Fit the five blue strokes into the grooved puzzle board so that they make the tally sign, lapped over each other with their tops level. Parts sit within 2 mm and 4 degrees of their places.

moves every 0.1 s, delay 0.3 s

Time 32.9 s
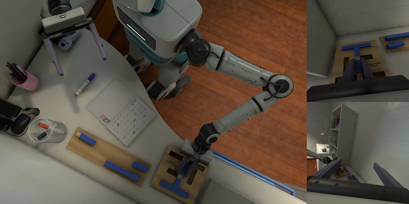C579 R450668311538509408408493461128e395729390 L538769219468571437411500545036e618700303

hold
L500493500500502500500
L499486501500504500500
L496485501500508500500
L493487501500512500500
L488488501500515500500
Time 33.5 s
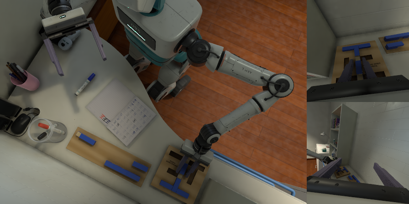C579 R450668311538509408408493461128e395729390 L537766219466571438412500547036e618699304

L482488502500518500500
L480491503500519500500
L479494503500519500500
L478495503500519500500
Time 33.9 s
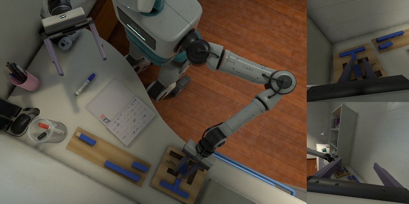C579 R450668311538509408408493461128e395729390 L532760220454571447425500566036e618696305

L478496504500519500500
L478496504500519501500
L478497504500519501500
L478498504500519500500
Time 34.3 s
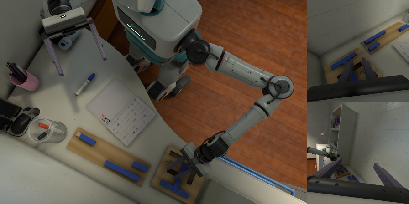C579 R450668311538509408408493461128e395729390 L523758221440571462447500585036e615698299

L478498503500519500500
L478499503499519500500
L478500504499519500500
L479500504500518500500
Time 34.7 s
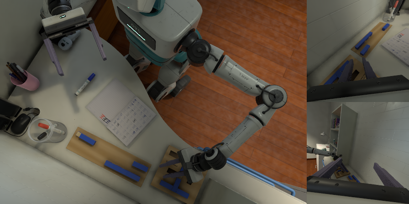C579 R450668311538509408408493461128e395729390 L513757223432571482474499596036e610702290

L479500503500518500500
L479501503500519500500
L479501503500518500500
L479502504500518500500
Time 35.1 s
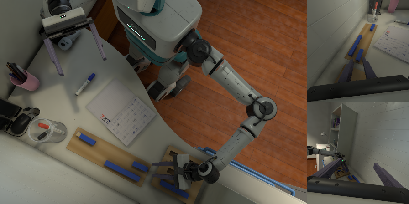C579 R450668311538509408408493461128e395729390 L503757225429570502502500600036e600705280

L480503504499518500500
L483505503499515500500
L486506502500511500500
L490508501500507499500
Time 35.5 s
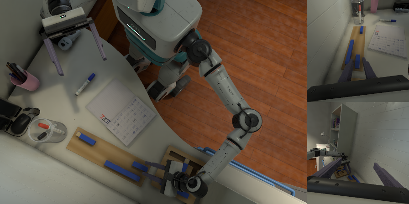C579 R450668311538509408408493461128e395729390 L494758226432570522531500595036e587708270

L494510500e491501496
L497509500e498499499
L499505500
hold
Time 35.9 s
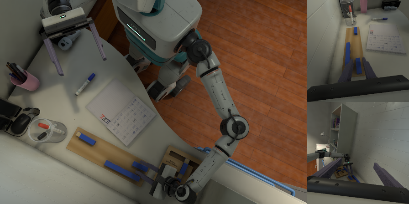C579 R450668311538509408408493461128e395729390 L489761227436571530542500591036e579710266

hold
hold
hold
hold
L500506500
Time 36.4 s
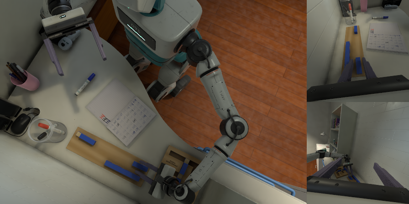C579 R450668311538509408408493461128e395729390 L489763227436571529542500591036e579709266

L500511500
L500513500
L500512500
L500510500
L500507500
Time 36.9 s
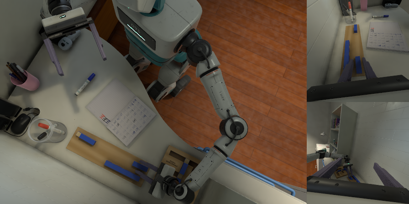C579 R450668311538509408408493461128e395729390 L489767227436571529542500591036e578711266

hold
hold
L500500500500500500464
hold
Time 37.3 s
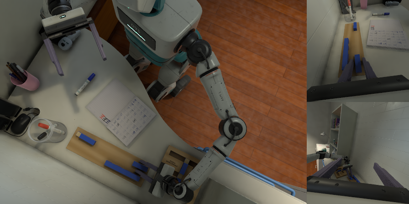C579 R450668311538509408408493461128e395729390 L489770227436571529542500591036e578712266

hold
hold
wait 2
L500499500
L500495500
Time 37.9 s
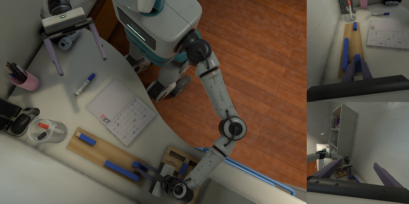C579 R450668311538509408408493461128e395729390 L489770227436571529542500591021e578712266

L500489500
L500482500
L500480500
L500487500
hold
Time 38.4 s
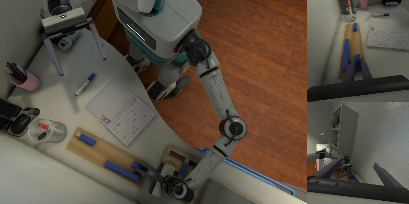C579 R450668311538509408408493461128e395729390 L489766227436571529541500591021e579710266

hold
hold
L502500500500496500500
L504499499500491500500
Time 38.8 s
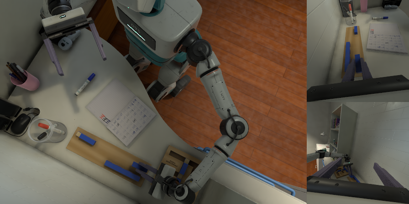C579 R450668311538509408408493461128e395729390 L489762227436571529542500591021e579710266

L506498498500487501500
L507499497500483501500
L508499497500481500500
L508498497500481500500
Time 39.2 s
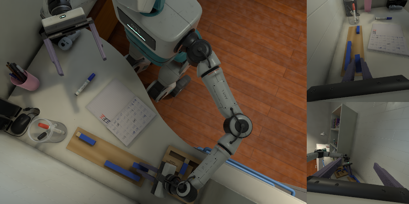C579 R450668311538509408408493461128e395729390 L490761227433571521530500595021e585709269

L508498497500482500500
L508498497501482500500
L508499497501482500500
L508499497500481500500
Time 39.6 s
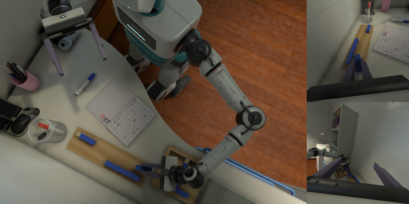C579 R450668311539509408408493461128e395729390 L494761225429571501501500600021e596706276

L508499498500481500500
L508499498500482500500
L508499497500481500500
L508499497500481500500
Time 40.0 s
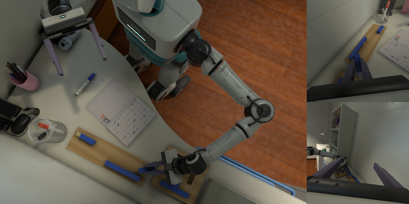C579 R450668311539509408408493461128e395729390 L498760224432571481473500596021e603705282

L509499497501481500500
L509498497501481500500
L509498497500481500500
L509499497500481500500
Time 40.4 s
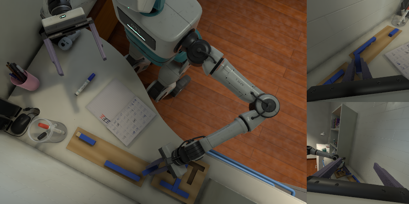C579 R450668311538509408408493461128e395729390 L501760223440571462446500584021e606703286

L509499497500481500500
L509499497500481500500
L509499498500481500500
L508499498500481500500
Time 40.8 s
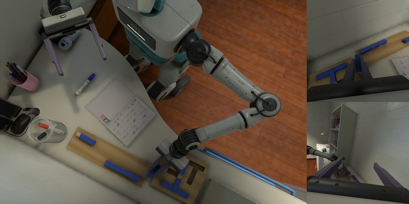C579 R450668311538509408408493461128e395729390 L505759222454571447425500566021e606703285

L509499497500480500500
L509499498500481500500
L509500498500481500500
L509500498500481499500
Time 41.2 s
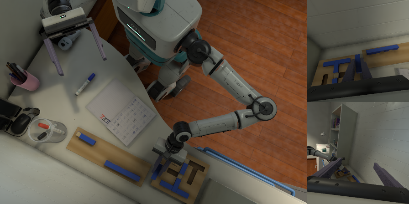C579 R450668311538509408408493461128e395729390 L509758221471571435409500541021e602705281

Re500501500 L509500499500481499500e480502484
L509499499500481500500
L509499498500481500500
L510501499500481500500
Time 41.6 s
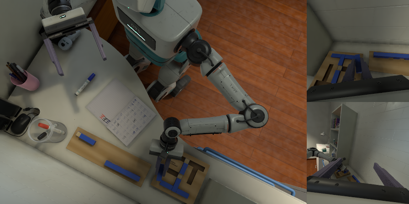C579 R450668311538509408408493461128e395729390 L513758220491571430401500513021e594707275

L509500499500481500500
L509500499500482499500
L509500499500482499500
L509500499500481500500
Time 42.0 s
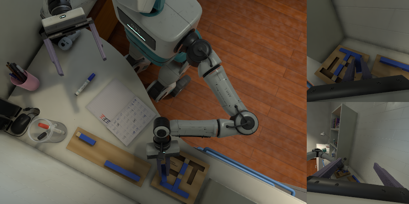C579 R450668311538509408408493461128e395729390 L517758219511571430401499483021e585708269

L509501499500481500500
L509501499500481500500
L509500499500481500500
L508501499500482500500e482496494
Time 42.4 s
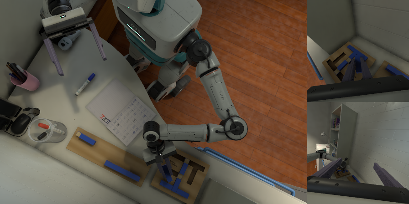C579 R450668311538509408408493461128e395729390 L521758219531571437410500456021e575710265

L508501500500482499500e483486494
Re500501500 L509500500500482500500e483482495
Re500502500 L509501499500481500500e484483496
L508502499500482500500e483485497
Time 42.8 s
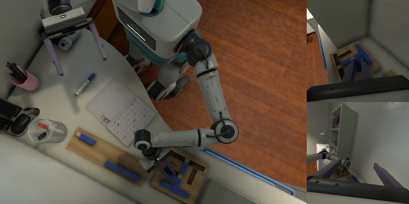C579 R450668311538509408408493461128e395729390 L525759218548571448427500432021e567707262

L507502500500485500500e487489498
L506502500500488500500e492494499
L506505500500492500500e497497500
L505507500e499497500
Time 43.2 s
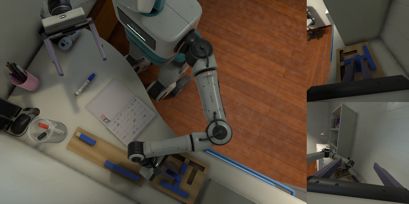C579 R450668311538509408408493461128e395729390 L529759218561571463448500415021e560701261

L502506499500499500500e499498500
L500504500e499498500
Le500500500
hold
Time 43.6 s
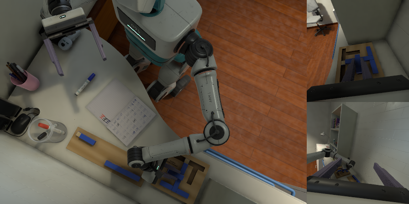C579 R450668311538509408408493461128e395729390 L531762218563571468455500411021e559700261

L501500500
hold
hold
hold
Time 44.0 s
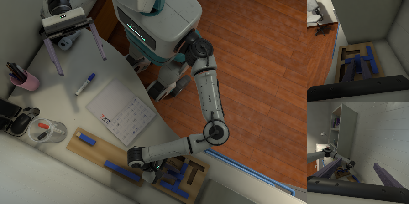C579 R450668311538509408408493461128e395729390 L531762218563571468455500411021e559700261

hold
L500504500
L500507500e498497500
L500507500e497495500
L500505499e498496500
L500505500
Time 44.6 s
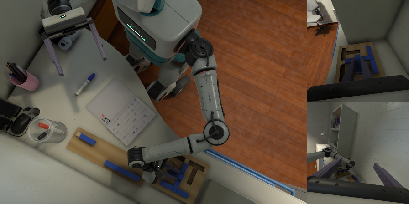C579 R450668311538509408408493461128e395729390 L531764218563571468455500411021e559699261

L500504500
L500504500
L500505500
L500505500
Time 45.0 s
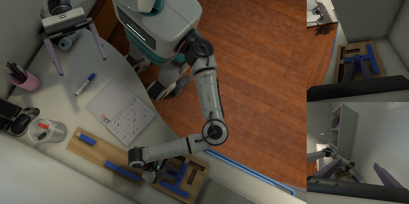C579 R450668311538509408408493461128e395729390 L531766218563571468455500411021e558699261

L500504500
L500504500
L500504500
hold
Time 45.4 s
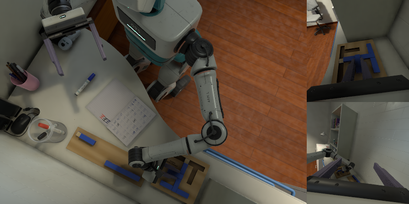C579 R450668311538509408408493461128e395729390 L531768218563571468455500411021e558700261

hold
hold
L500502500500500500515
hold
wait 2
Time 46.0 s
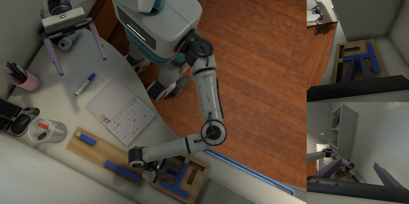C579 R450668311538509408408493461128e395729390 L531769218563570468455500411021e557700260

hold
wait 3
L500492500500500501500
L497484501501500502500
L488480505502500504500e499488501
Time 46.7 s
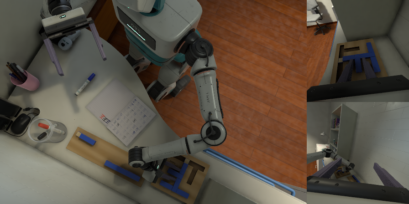C579 R450668311538509408408493461128e395729390 L531769218563570468455500411036e557700260

L476480509503500505500e490482501
L463486514504500507500e478482500
L453493518504500509500e474483501
L449496520505500510500
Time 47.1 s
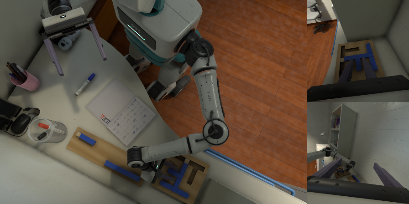C579 R450668311538509408408493461128e395729390 L526761220559575470454500411036e556695261

L449497520505500510500
L449498519505500510500
L448498519505501510500
L448499520505501510500
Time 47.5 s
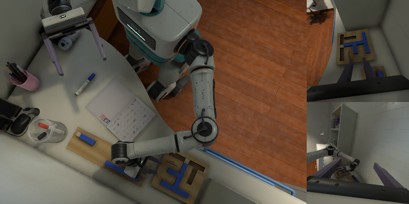C579 R450668311538509408408493461128e395729390 L504759229548584475454500411036e544690261

L448500520505500510500
L448500520505500510500
L449500520505501510500
L448501519505501510500
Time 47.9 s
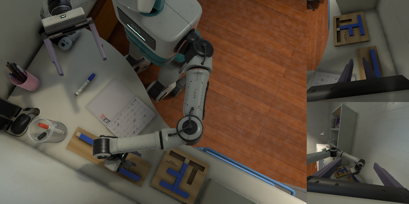C579 R450668311538509408408493461128e395729390 L481758238534592482454500411036e531691263

L448501519505500510500
L448502520504500510500
L448502520504501510500
L448502519505501510500
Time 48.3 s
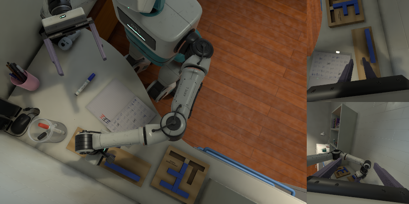C579 R450668311538509408408493461128e395729390 L457758247521597490454501411036e517692267

L450503519505501510500
L458506516504500508500
L468508512502500506500
L480510507501500504500
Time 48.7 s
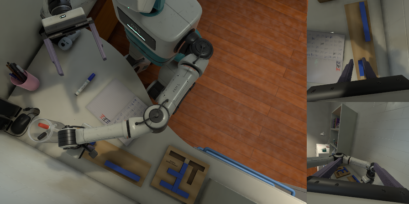C579 R450668311538509408408493461128e395729390 L434759256506600498453501412036e503695275

L490510503
L496508500500500501500
L499504499
hold
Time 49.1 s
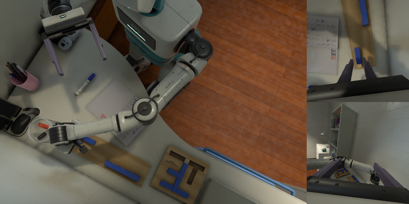C579 R450668311538509408408493461128e395729390 L425764260501600500453501412036e496698280

hold
L500500500
hold
hold
L500506501
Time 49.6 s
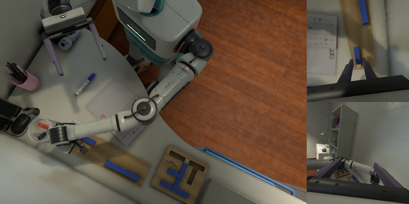C579 R450668311538509408408493461128e395729390 L424765259500600500453500412036e496699280

L499511501
L499514501500501500500
L500513501
L500510500
L500506499
